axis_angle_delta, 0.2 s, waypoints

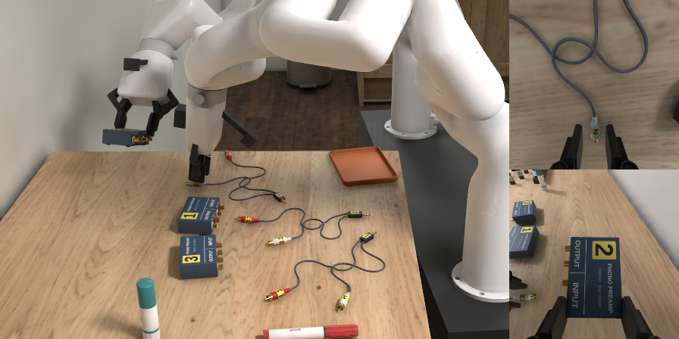R 680 -45 110, 23 73 -65, 96 -28 3, 59. L 554 37 44, 16 -4 -99, 25 97 0, 26. Camera 456 1450 718, -1 -90 -44, -100 3 -4

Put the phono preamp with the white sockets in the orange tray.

right position: 0.0 0.0 0.0; rotation: 0.96 -0.01 0.28 0.2; gripper: 4.8
left position: 0.0 0.0 0.0; rotation: -0.22 0.97 -0.09 0.3
